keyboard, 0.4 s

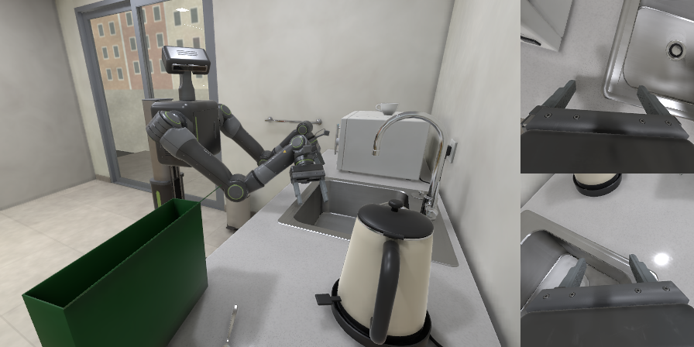R 170 346 746, 11 70 -70, -99 5 -12, 76. L 309 371 1205, 43 89 -13, -30 0 -96, 110. Camera 1342, 0 32 95, 100 1 0

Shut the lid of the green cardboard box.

R> a76 r35 s53 k13 e4 z34
